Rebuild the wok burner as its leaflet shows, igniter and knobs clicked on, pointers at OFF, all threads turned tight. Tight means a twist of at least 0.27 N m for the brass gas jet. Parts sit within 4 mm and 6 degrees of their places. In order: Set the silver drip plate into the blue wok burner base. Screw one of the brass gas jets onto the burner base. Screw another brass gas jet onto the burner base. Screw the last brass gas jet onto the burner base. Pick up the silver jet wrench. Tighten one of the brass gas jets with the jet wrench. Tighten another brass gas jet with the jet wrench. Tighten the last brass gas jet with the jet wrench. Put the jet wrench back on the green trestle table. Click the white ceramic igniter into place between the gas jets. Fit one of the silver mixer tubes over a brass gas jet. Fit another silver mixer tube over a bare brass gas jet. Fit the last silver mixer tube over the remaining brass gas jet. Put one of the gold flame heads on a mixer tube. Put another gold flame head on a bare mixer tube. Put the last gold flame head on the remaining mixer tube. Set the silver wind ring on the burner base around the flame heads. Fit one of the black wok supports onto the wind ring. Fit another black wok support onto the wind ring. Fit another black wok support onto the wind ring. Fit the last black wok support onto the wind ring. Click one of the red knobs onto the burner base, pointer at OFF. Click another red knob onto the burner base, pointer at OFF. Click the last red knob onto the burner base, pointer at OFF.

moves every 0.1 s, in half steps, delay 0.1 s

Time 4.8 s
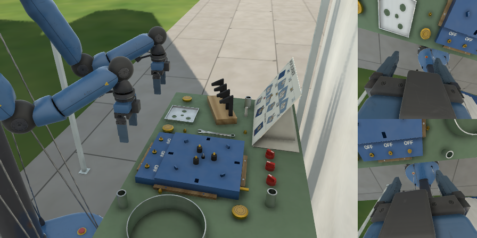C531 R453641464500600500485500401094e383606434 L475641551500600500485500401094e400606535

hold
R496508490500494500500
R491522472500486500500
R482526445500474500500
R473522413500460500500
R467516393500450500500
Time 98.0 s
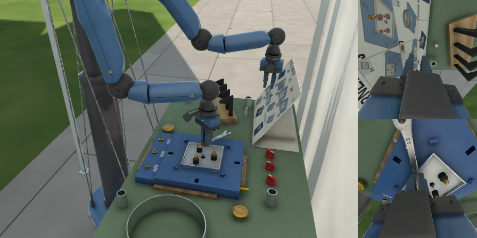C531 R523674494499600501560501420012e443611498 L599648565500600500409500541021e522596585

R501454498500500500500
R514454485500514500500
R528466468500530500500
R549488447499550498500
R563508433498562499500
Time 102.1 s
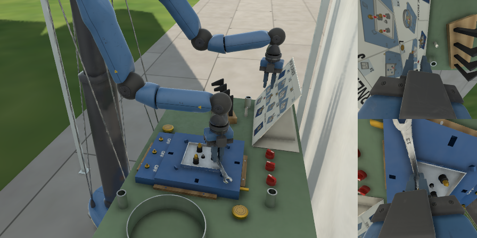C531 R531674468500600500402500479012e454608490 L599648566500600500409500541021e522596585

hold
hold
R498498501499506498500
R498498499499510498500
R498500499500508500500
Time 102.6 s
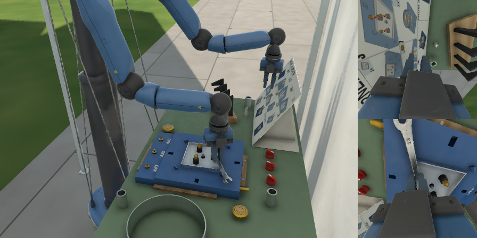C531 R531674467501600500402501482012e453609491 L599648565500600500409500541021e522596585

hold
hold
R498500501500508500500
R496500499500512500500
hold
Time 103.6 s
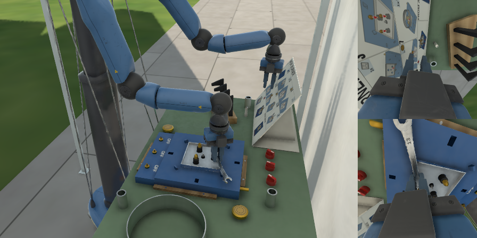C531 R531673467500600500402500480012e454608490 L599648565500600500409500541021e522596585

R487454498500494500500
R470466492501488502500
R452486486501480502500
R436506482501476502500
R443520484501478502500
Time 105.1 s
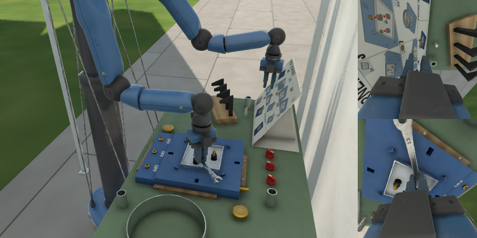C531 R515672463500600500410500457012e441612493 L599647565500600500409500541021e522596585

R500510500
hold
hold
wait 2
R491500497500536500500
R479500494500572500500
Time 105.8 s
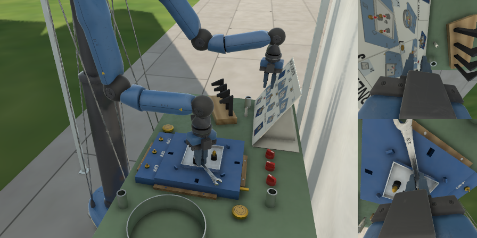C531 R515674463500600500410500457012e441612493 L599648565500600500409500541021e522596585

R476498497500582500500
R475498501500582500500
R475498506500584500500
R476500510500584500500
R479500513500582500500
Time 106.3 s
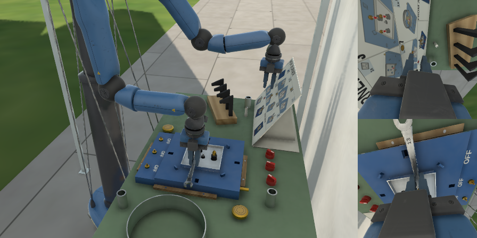C531 R509674463500600500405500531012e435612495 L599647565500600500409500541021e522596585

R481498514501578502500
R487498512501558502500
R492498509501536502500
R496498507500528500500
R496498507500528500500
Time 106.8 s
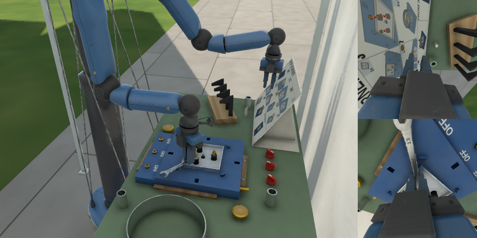C531 R505674466500600500440500580012e431613497 L599648565500600500409500541021e522596585

R496500507502528499500
R496500507502526499500
R498500507502522499500
R499500504502514499500
R499500504502512499500
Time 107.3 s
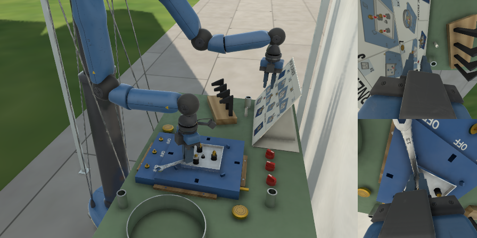C531 R504674467500600500459500591012e430613497 L599647566500600500409500541021e522596585

R500498500500500500500
hold
hold
hold
hold
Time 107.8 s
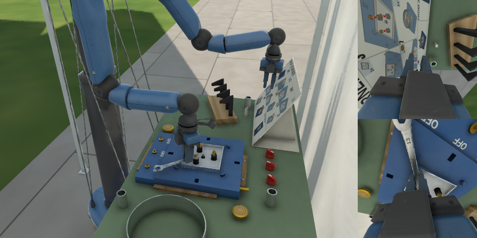C531 R504674467499600500459500591012e430613497 L599648566500600500409500541021e522596585

R499498502500508500500
R499498504500514500500
hold
hold
hold
R500500500500498500500
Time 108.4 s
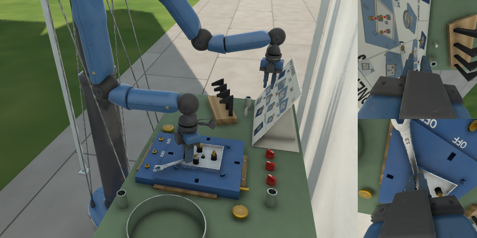C531 R504674467499600499461500592012e430613497 L599648565500600500409500541021e522596585

R501496498500490500500
R501476498500492500500
R502452501500492500500
R507438508501480498500
R508440520502462499500
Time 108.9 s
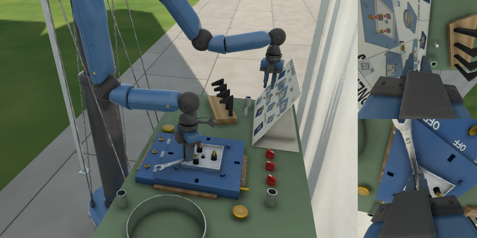C531 R505668467500600499453501588000e430613497 L599648565500600500409500541021e522596585

R512466526501442502500
R512486517501458502500
hold
hold
R499500498500500500500
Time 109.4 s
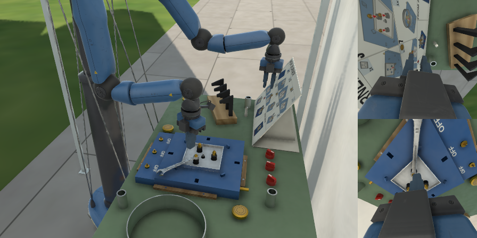C531 R507662471500600499428500570000e432613497 L599648566500600500409500541021e522596585

hold
hold
R494504495501514498532
R490510488503526497500
R489516485503532497500
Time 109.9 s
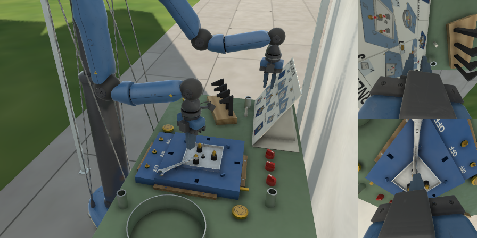C531 R506663470501600500433500575000e431613497 L599647566500600500409500541021e522596585

R488520483503532495500
R490520486501524496500
R494518494501514498500
R498512499502508499500
R498504501500502500500
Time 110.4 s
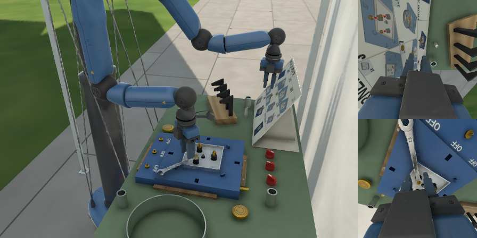C531 R503668467504600502451500587032e428613498 L599647565500600500409500541021e522596585

hold
hold
R502508499
R504516499501500498500
R502522499
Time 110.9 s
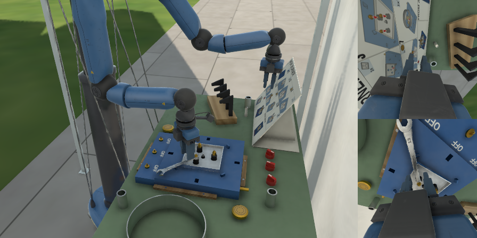C531 R504669467504600502452500587032e428613498 L599648565500600500409500541021e522596585

R500524500
R500518500
R500510500
R500504500
hold
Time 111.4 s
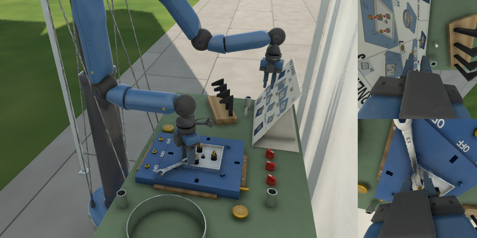C531 R504674467505600502452500588032e428613498 L599648565500600500409500541021e522596585

hold
R500500500500500500468
hold
hold
hold
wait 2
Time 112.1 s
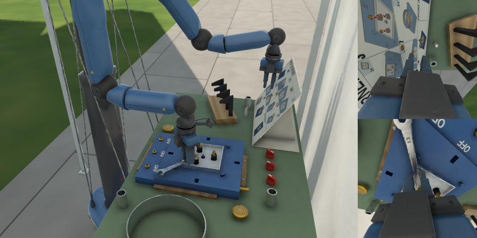C531 R504674467505600502452500588013e428613498 L599648565500600500409500541021e522596585

hold
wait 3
R499498498499500502500
R499494498496500507500
R499490498494500508500
R500488500
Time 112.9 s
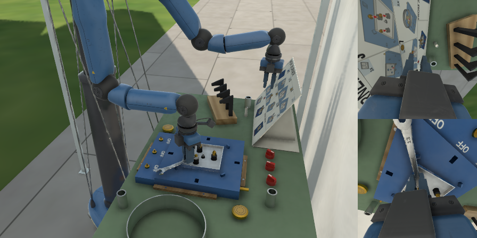C531 R504674467501600501451500587012e429613498 L599648566500600500409500541021e522596585

R498488501
R498488501
R500488500
R500488500
R500488500
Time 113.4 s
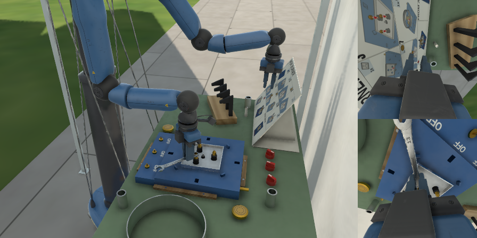C531 R504670467501600500451501587012e430613497 L599647565500600500409500541021e522596585

R500488500
R500490500501500502500
hold
hold
hold
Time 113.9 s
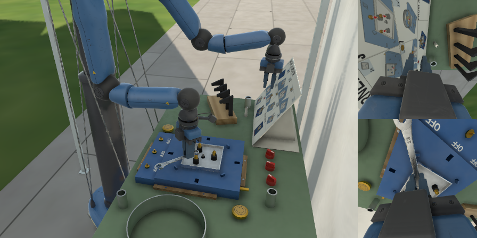C531 R504668467500600500451500587012e430613497 L599648565500600500409500541021e522596585

R501480504500494500500
R504462507500482500500
R511464515500462500500
R518474524500440500500
R522484531500424500500
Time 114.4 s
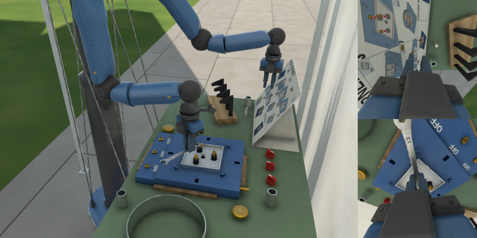C531 R506662469500600500433500575012e431613497 L599647565500600500409500541021e522596585

R524490537501414502500
R524496537501410502500
R526500536500410500500
R526502536502410499500
R524502537502410499500
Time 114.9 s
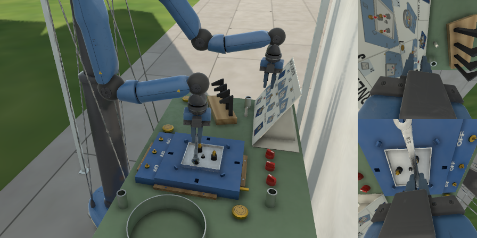C531 R513661480499600500400499491012e436612497 L599648565500600500409500541021e522596585

R524504537500410500500
R524506537500410500500
R524506537502410499500
R524508537502410499500
R526508536500410500500
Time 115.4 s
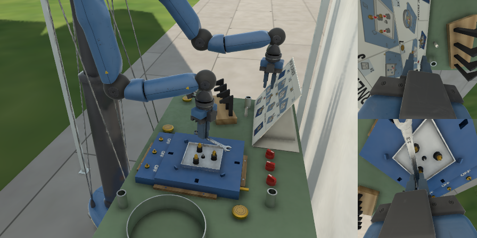C531 R520662489500600500436500423012e440612497 L599648565500600500409500541021e522596585

R526508536499410498500
R524508537500410500500
R524506537500410500500
R524506537502410499500
R524508537502410499500
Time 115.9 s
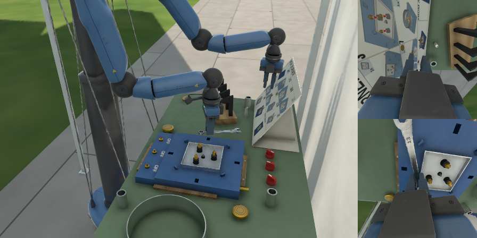C531 R527665501499600500526500404012e448611499 L599648565500600500409500541021e522596585

R524508537500410500500
R524506537499410498500
R526506536501412498500
R526508536502410499500
R524508537500410500500
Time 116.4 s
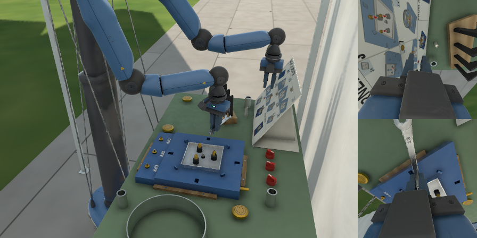C531 R534667510500600500587500450012e453609501 L599648565500600500409500541021e522596585

R524510537500410500500
R524512537500410500500
R524512537502410499500
R524516537502410499500
R524518537502410499500
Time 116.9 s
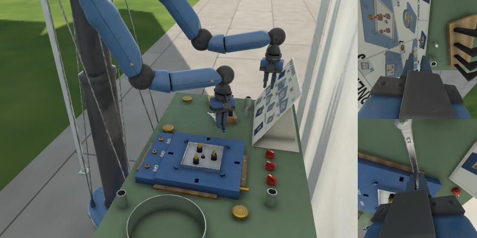C531 R540671520499600500594501534012e462606505 L599648566500600500409500541021e522596585

R526524536501410498500
R526530536501412498500
R520538532500422500500
R516546524500436500500
R509550514500462500500
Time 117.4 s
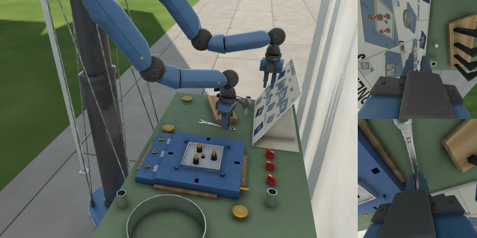C531 R547680530500600500540501592012e471601510 L599648566500600500409500541021e522596585

R504546505502486499500
R501534502502496499500
R500520500
R498510501
hold
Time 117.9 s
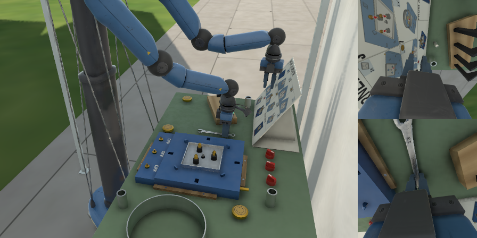C531 R548690531500600500529500596012e479596512 L599648565500600500409500541021e522596585

hold
hold
R498502499500500500512
hold
hold
hold
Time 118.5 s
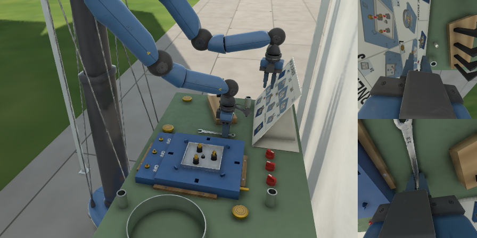C531 R548690531500600500528500596012e478596512 L599648566500600500409500541021e522596585

hold
hold
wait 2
R499476498500502500500 L483514507
R493452492500506500500 L465532515500500500513
R475440474500516500500 L446550521
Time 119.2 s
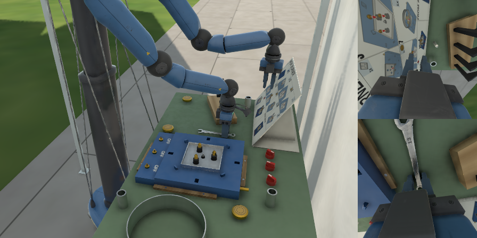C531 R548687530500600500530500595024e474599511 L596650567500600500409500541021e518599586

R459436454500528500500 L434558524
R443438436500540500500 L432568525
R433444424498548501500 L438572523
R429454417499552502500 L459562515
R428462413501554502500 L481548508
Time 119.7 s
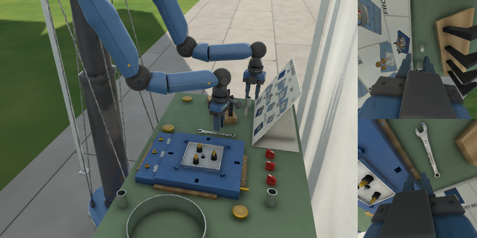C531 R536671517501600500556500583024e457608503 L581666572500600500409500541034e503606590

R425466412501556502500 L495528504
R425470412499558502500 L498510501
R425472412499558502500
R423474411498556501500
R420474409498556501500
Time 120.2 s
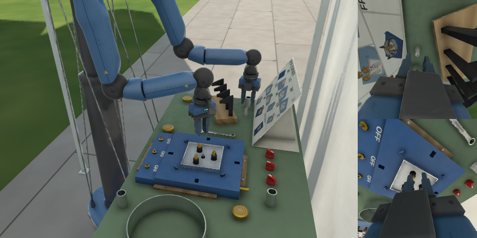C531 R514661491500600501593499538024e432613498 L579673573500600500409500541034e501607591

R421476411499558502500
R423478411499558502500
R424480410499558502500
R423480411499558502500
R422478409498558501500
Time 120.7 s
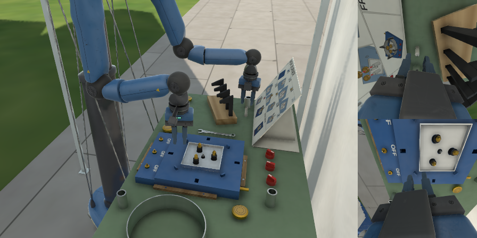C531 R492655466500600501599500484024e422613501 L579673573500600500409500541034e501607591

R422478409498556501500
R423480411499556502500
R425482412499556502500
R431484417499552502500
R444490433499542502500
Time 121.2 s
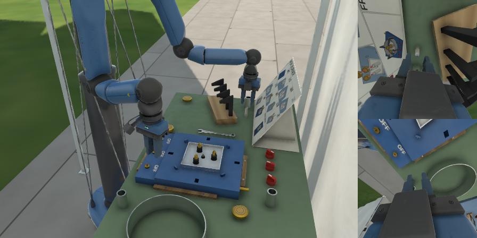C531 R472649442501600500577500436024e425613502 L578673573500600500409500541034e501607591

R459496454499530502500
R478498475498516501500
hold
hold
hold
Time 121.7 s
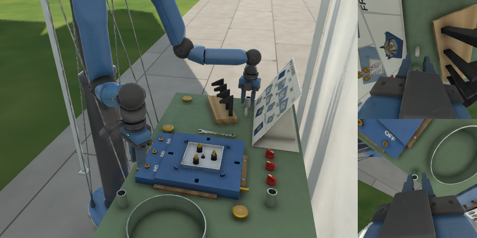C531 R464648433500600500564500423024e427613500 L579673573500600500409500541034e501607591

L499512498
L499524496502498499500
L498528499
L498528501
L498526501
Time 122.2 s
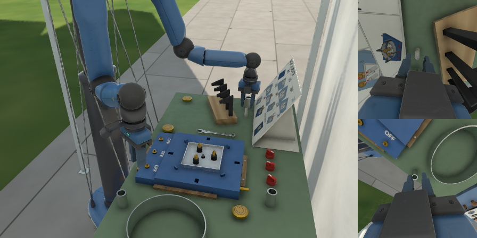C531 R464648433500600500564500423024e427613500 L578678573500600501408500540034e501607590

L500524500
L500518500
L500512500
hold
hold
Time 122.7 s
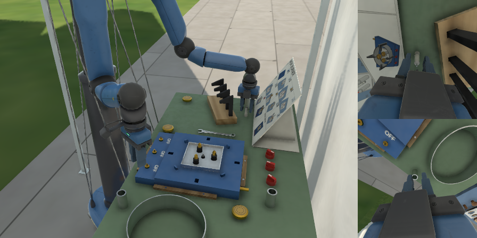C531 R464648433500600500564500423024e427613500 L578683573500600501408500540034e502607590

L500498500500500500466
hold
hold
hold
hold
hold
